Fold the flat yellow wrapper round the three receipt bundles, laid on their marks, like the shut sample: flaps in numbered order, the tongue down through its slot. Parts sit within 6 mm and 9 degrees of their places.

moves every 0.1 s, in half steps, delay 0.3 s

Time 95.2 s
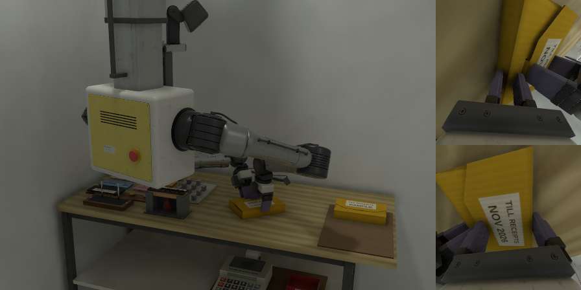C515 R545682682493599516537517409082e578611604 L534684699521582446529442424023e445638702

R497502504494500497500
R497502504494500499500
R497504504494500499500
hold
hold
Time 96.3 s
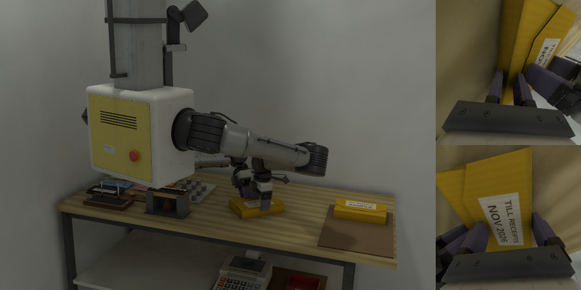C515 R545681682495599511537512408080e579609605 L533682700521582447529443423022e444637704

R512432472504502489500 L478436561546496503540
R513438474504502491500 L481442555542496504540
R510450480503500493500 L485456544534496503537
R504472489 L491474525518498501500
hold
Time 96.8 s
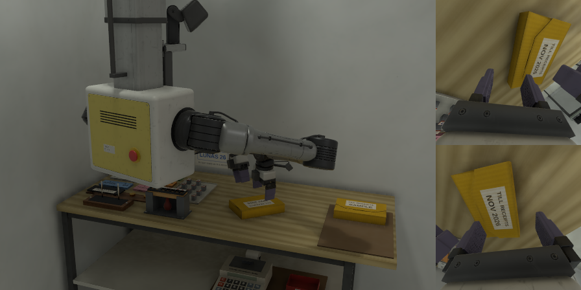C515 R548664674503599515537512408094e584600596 L528666714520596479533473410062e437629715

hold
hold
hold
hold
hold
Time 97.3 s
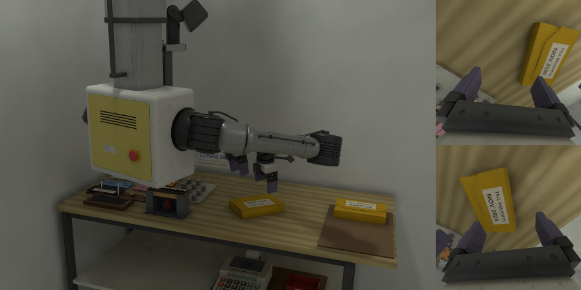C515 R549659672506599516538512408094e585598594 L526661719519598490534484407094e436626717

R502500502 L502500500
hold
hold
hold
hold
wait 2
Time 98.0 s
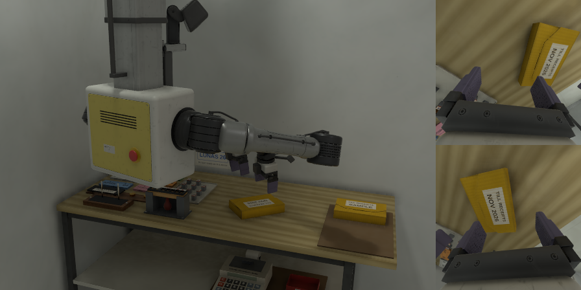C515 R549659673506599516538512408094e585598595 L526661719519598490534484407094e437626717

hold
hold
hold
hold
hold
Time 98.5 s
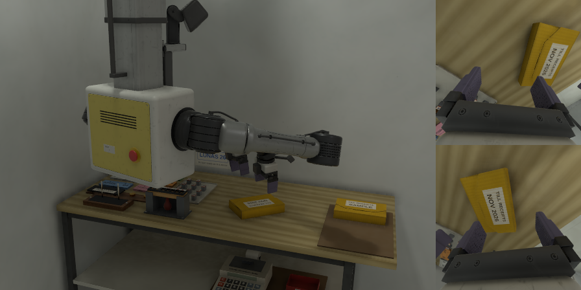C515 R549659673506599516538512408094e585598595 L526661719519598490534484407094e437626717

done
